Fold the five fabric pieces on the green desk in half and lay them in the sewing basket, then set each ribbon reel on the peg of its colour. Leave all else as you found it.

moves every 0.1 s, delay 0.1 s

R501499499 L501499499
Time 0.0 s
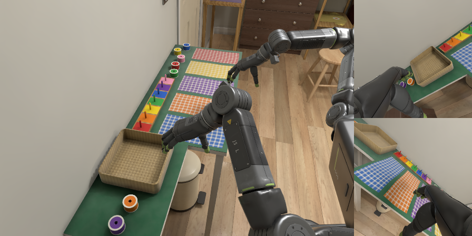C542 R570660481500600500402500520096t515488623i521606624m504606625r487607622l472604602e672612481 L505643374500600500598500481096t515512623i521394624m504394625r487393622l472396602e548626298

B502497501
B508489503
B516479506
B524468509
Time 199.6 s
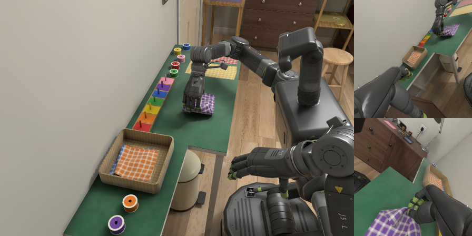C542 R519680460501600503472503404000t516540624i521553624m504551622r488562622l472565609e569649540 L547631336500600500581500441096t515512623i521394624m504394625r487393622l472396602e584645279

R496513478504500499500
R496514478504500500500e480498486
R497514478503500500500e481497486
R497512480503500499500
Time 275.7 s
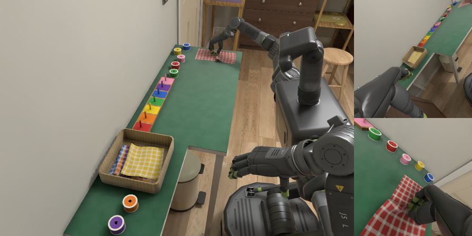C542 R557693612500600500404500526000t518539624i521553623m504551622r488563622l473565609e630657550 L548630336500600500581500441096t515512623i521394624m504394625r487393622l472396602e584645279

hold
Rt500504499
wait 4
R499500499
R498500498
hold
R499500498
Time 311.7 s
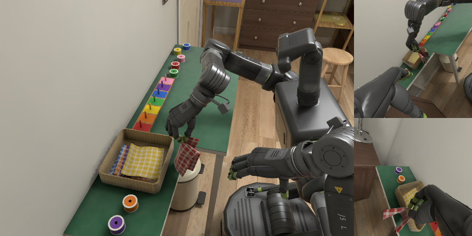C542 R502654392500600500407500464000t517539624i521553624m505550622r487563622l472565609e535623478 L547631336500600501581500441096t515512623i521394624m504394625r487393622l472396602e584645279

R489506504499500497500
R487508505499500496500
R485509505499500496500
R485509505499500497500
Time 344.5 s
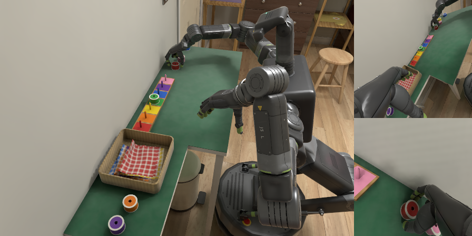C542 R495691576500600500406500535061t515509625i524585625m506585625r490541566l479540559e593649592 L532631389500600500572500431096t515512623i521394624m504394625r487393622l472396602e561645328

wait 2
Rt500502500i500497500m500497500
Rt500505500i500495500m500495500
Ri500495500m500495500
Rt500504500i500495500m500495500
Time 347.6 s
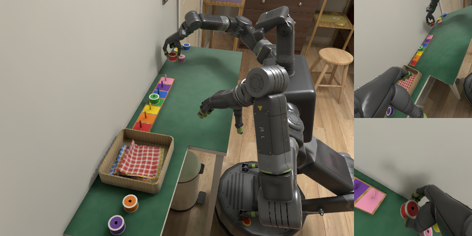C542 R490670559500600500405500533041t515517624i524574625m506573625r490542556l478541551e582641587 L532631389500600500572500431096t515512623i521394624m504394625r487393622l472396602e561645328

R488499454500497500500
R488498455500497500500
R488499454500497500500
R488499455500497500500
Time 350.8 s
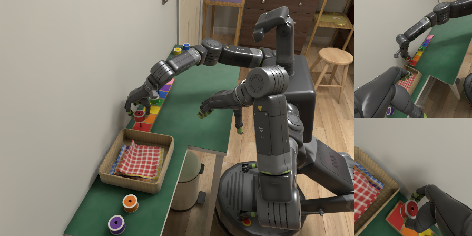C542 R459675447500600500400500509041t516517624i524574625m506572625r490543556l478541551e534635506 L532631388500600501572500431096t515512623i521394624m504394625r487393622l472396602e561645328

R501505503
R502506501
R502507500t500512498
R502507501
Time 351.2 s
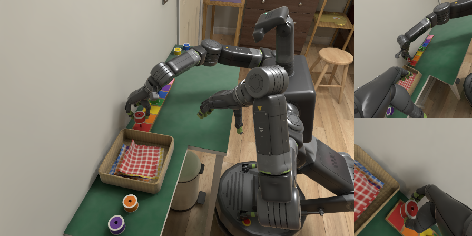C542 R459677447500600500400500509041t516517624i524574625m506572625r490543556l478541551e534637507 L532631389500600501572500431096t515512623i521394624m504394625r487393622l472396602e561645328

R501508501
R501510501
R501511500
R502511501
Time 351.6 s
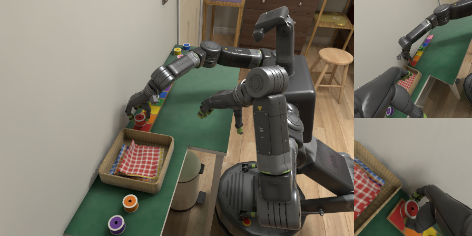C542 R459682447500600500400500509041t516517624i524573625m506572625r490543556l478541551e533639508 L532631389500600501572500431096t515512623i521394624m504394625r487393622l472396602e561645328

R502511501
R502511501
R501508501
R501504501
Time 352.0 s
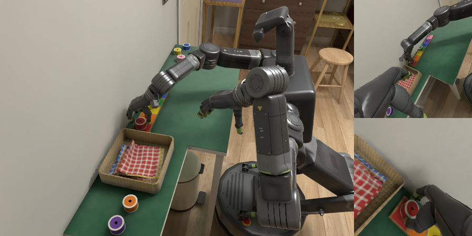C542 R459686447500600500400500509041t516517624i524573625m506572625r490543556l478541551e533642509 L532631389500600501572500431096t515512623i521394624m504394625r487393622l472396602e561645328

hold
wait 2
R501499500t500506499i500496499m500497499
Rt501500500i500499500m500499500
Rt500499500i500501500m500501500
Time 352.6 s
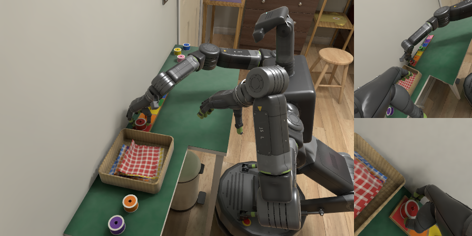C542 R459687447500600500400500509042t516516624i524573625m506572625r490543556l478541551e533642509 L532631388500600501572500431096t515512623i521394624m504394625r487393622l472396602e561645328

Rt500499500i500502500m500502500
Rt500499500i500503500m500503500
Rt500498500i500503500m500503500
Rt499493500i500509500m500510500r500499504l500499502
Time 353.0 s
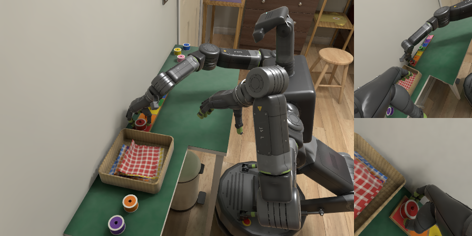C542 R459687447500600500400500509047t516514624i524577625m506576626r490543556l478541551e533642508 L532631388500600501572500431096t515512623i521394624m504394625r487393622l472396602e561645328

Rt499495500l500498505
Rr500498507
hold
Rr500499505l500500502
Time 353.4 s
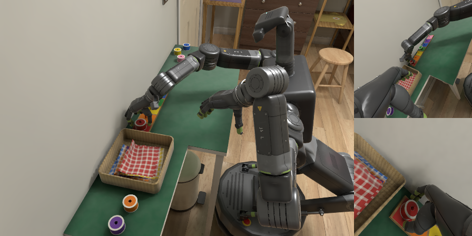C542 R459687447500600500400500509060t515509624i524584625m506584626r490540563l478539556e533642508 L532631388500600501572500431096t515512623i521394624m504394625r487393622l472396602e561645328

Rr500500502
Rr500500502l501500502
hold
Rl501500502
R501497501t500499500i500501500m500501500
R502491501
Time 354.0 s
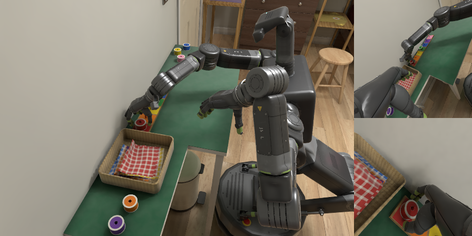C542 R459687447500600500400500509061t515509624i524585625m506585626r490540566l479539559e533642508 L532631388500600501572500431096t515512623i521394624m504394625r487393622l472396602e561645328

R502483501
R502473501
R503467503e504482497
R506466513500501500500
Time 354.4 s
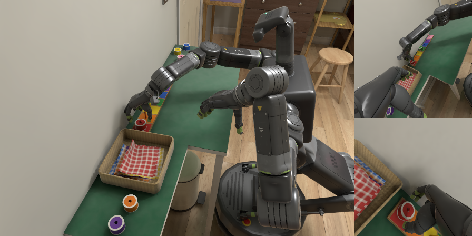C542 R459678447500600500400500509062t515509624i524585625m506585626r490540566l479539559e534637508 L532631388500600501572500431096t515512623i521394624m504394625r487393622l472396602e561645328

R510471525
R512483535500502500500
R513492541500502500500
R514499543500503499500e506497543
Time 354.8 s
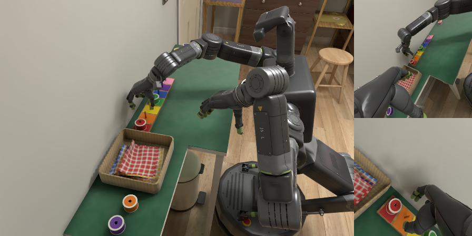C542 R462671457499600500401499511062t515508624i524585625m506585626r490540566l479539559e535633516 L532631389500600501572500431096t515512623i521394624m504394625r487393622l472396602e561645328

R514500544500503499500
R514500543500503500500
R514499543500503500500
R514500543
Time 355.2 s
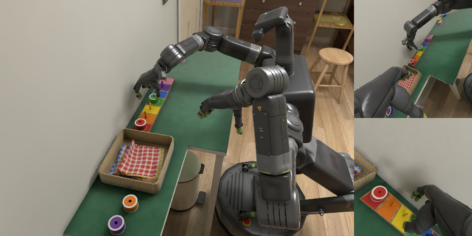C542 R468671476499600500401499515062t515508624i524585625m506585626r490540566l479539559e538633538 L532631389500600501572500431096t515512623i521394624m504394625r487393622l472396602e560645328

R514500543500502499500e515499536
R514501543500503499500
R514500543500503500500
R514501543500503500500
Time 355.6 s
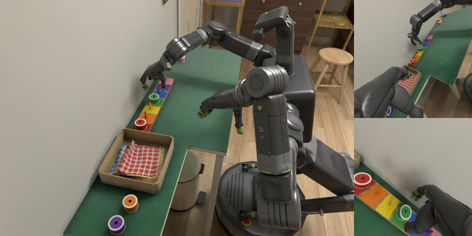C542 R473672493500600500402500519062t515508624i524585625m506585626r490540566l479539559e545633553 L532631389500600501572500431096t515512623i521394624m504394625r487393622l472396602e561645328

R514500544500502500500
R514500543500502499500
R514500543500502499500e523502529
R514500542500503500500
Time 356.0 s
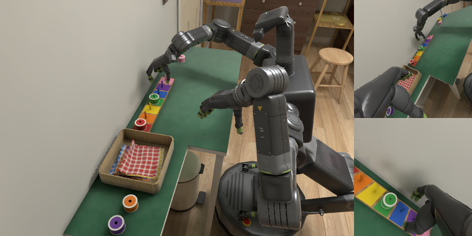C542 R477672508500600500402500521062t515508624i524585625m506585626r490540566l479539559e551635563 L532631389500600501572500431096t515512623i521394624m504394625r487393622l472396602e561645328

R514499543500503500500
R514500543500503500500
R513500544
R513501543500502500500e527504522
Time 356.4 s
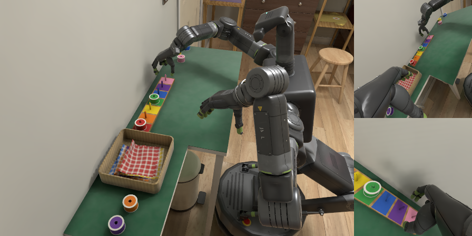C542 R483672527500600500403500525062t515508624i524585625m506585626r490540566l479539559e564638576 L532631389500600501572500431096t515512623i521394624m504394625r487393622l472396602e561645328

R514500544500503500500
R514500543500503500500
R514500543500503500500
R514501543
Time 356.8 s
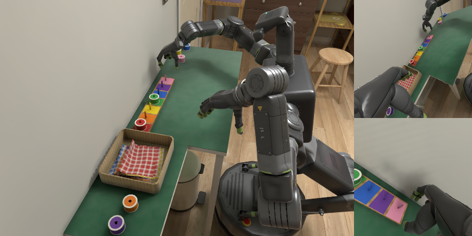C542 R488673544500600500404500529062t515508624i524585625m506585626r490540566l479539559e575640584 L532631389500600501572500431096t515512623i521394624m504394625r487393622l472396602e561645328

R514500543500503500500
R514500543e526504512
R514500543500503500500e526504511
R514500543500503500500e526505510
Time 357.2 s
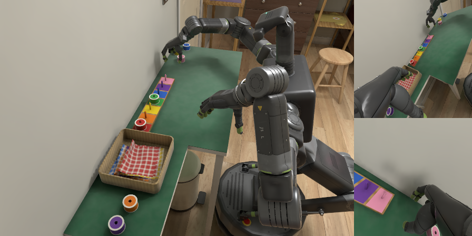C542 R493673561500600500405500532062t515508624i524585625m506585626r490540566l479539559e586642589 L532631389500600501572500431096t515512623i521394624m504394625r487393622l472396602e561645328

R514501542500503500500e523505508
R513500542501502500500
R514501543501503500500
R514501543500503500500
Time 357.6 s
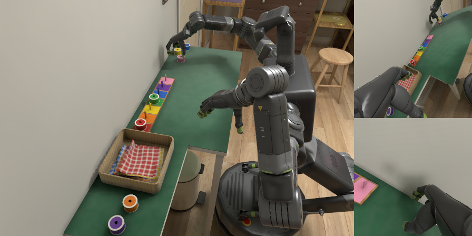C542 R497674576500600500406500535062t515508624i524585625m506585626r490540566l479539559e593644592 L532631389500600500572500431096t515512623i521394624m504394625r487393622l472396602e561645328

R514502543500503500500
R513508539500502500500
R511516533500502500500
R507525522
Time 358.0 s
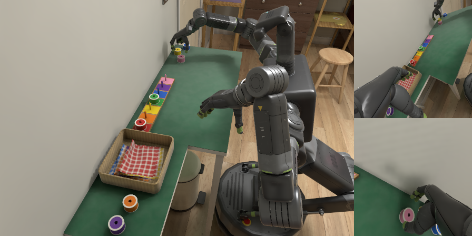C542 R503678594500600500408500539062t515508624i524585625m506585626r490540566l479539559e602647594 L532631389500600500572500431096t515512623i521394624m504394625r487393622l472396602e561645328

R504530511
R502528502
R501522499
R501513499
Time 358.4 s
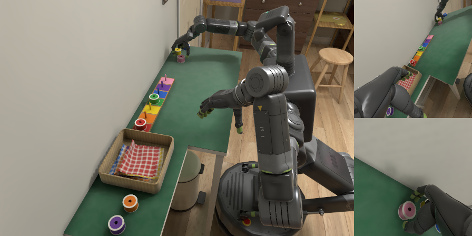C542 R503689597500600500408500539062t515508624i524585625m506585626r490540566l479539559e604650595 L532631389500600500572500431096t515512623i521394624m504394625r487393622l472396602e561645328

R501507499
hold
hold
hold
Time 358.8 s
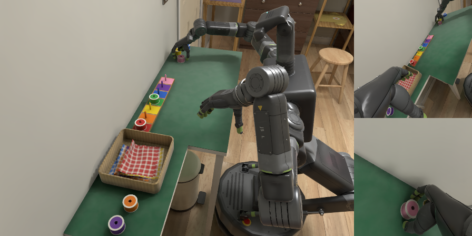C542 R504691596500600500408500539062t515508624i524585625m506585626r490540566l479539559e604651595 L532631389500600500572500431096t515512623i521394624m504394625r487393622l472396602e561645328

hold
hold
hold
R500498499
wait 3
Rt500505500i500495500m500495500
hold
Rt500505500i500495500m500495500
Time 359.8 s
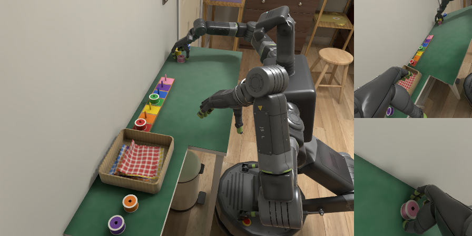C542 R503691596500600500408500539055t515512624i524582625m506581626r490540566l479539559e604651595 L532631389500600500572500431096t515512623i521394624m504394625r487393622l472396602e561645328

Rt500504500i500495500m500495500
Rt500504500i500495500m500494500
Rt500504500i500495500m500494500
Rt500504500i500495500m500494500
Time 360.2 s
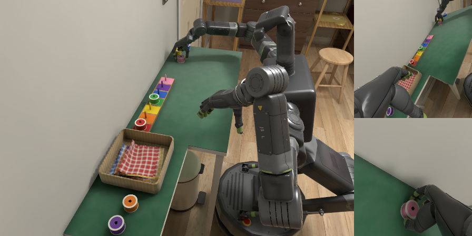C542 R503691596500600500408500539044t515516624i524576626m506575626r490540566l479539559e604651595 L532631389500600500572500431096t515512623i521394624m504394625r487393622l472396602e561645328

Rt500499500i500495500m500499500
Rt500501500i500499500m500499499
Rt500506499i499498499m500497498r500500499l500500499
Rt501512498i499497499m500495498r500500497l500500497
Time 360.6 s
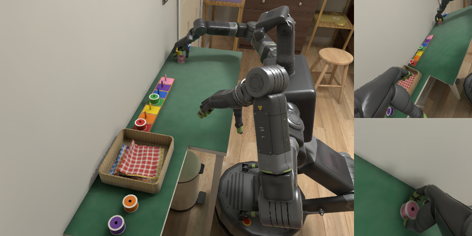C542 R503691596500600500408500539043t515515624i524573625m506574625r490540566l479539559e604651595 L532631389500600500572500431096t515512623i521394624m504394625r487393622l472396602e561645328

Rt501513498i499495499m500494499
Rr500500497l501500497
Rm500493499r500500497
Ri500494499r500500497l501501498
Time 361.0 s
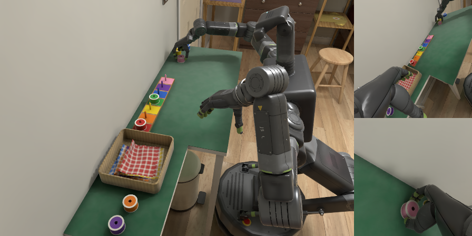C542 R503691596500600500408500539041t516517624i524573625m507573625r490540562l479539556e604651595 L532631389500600500572500431096t515512623i521394624m504394625r487393622l472396602e561645328

Rr500500497l500501498
hold
R501498500i499495499r500501497l500500498
R501491499e500495500
R501482499t500512498l500501498
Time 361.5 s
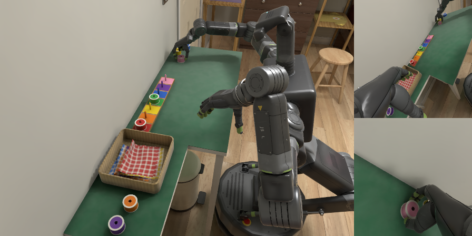C542 R503690596500600500408500539041t516517624i524573625m507573626r490540558l479540553e604650595 L532631389500600500572500431096t515512623i521394624m504394625r487393622l472396602e561645328

R501472499
R501466499r499501499
R499461496
R497461490
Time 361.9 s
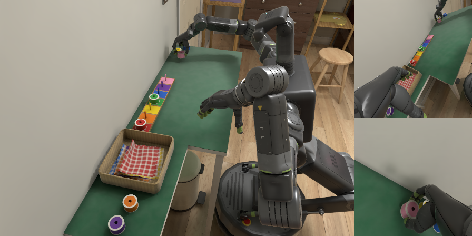C542 R503680596500600500408500539041t515517624i524573625m507573626r490541557l478541551e602647594 L532631389500600500572500431096t515512623i521394624m504394625r487393622l472396602e561645328

R492470477500499500500r500502499
R489481465500497500500e483489496
R486492458
R486496458500497500500
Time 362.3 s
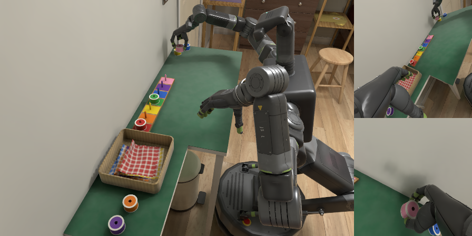C542 R500670586500600500407500537041t515517624i524573625m507573626r490543556l478541551e596643593 L532631389500600500572500431096t515512623i521394624m504394625r487393622l472396602e561645328

R485498457500497500500
R486498458500497500500
R486498458500497500500
R486498458500497500500e476492490
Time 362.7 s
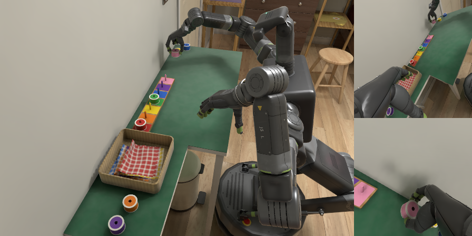C542 R494669571500600500406500534041t515517624i524573625m507573626r490543556l478541551e589642591 L532631389500600500572500431096t515512623i521394624m504394625r487393622l472396602e561645328

R485498457500497500500e474491488
R485498457500497500500e474492487
R486499458500497500500e472494485
R486499459500497500500e473493484
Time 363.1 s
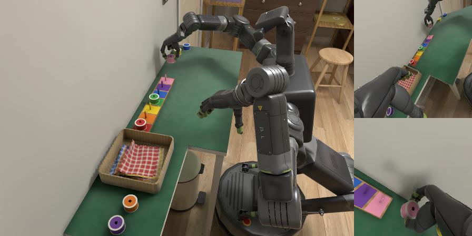C542 R488669552500600500404500530041t515517624i524573625m507573626r490543556l478541551e576639584 L532631389500600500572500431096t515512623i521394624m504394625r487393622l472396602e561645328

R487502462500497500500
R489507468
R494512480499499501500
R498515492
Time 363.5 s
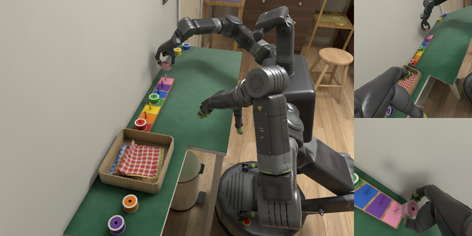C542 R482671538500600500404500527041t515517624i524573625m507573626r490543556l478541551e568638579 L532631389500600500572500431096t515512623i521394624m504394625r487393622l472396602e561645328

R501511500
hold
hold
hold
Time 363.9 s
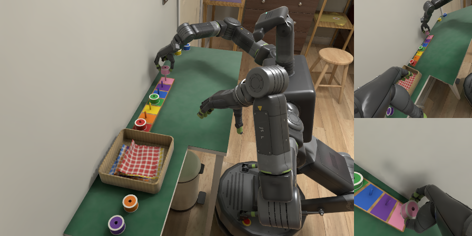C542 R482675537500600500404500526041t515517624i524573625m507573626r490543556l478541551e568640580 L532631389500600500572500431096t515512623i521394624m504394625r487393622l472396602e561645328

hold
hold
R501499502
hold
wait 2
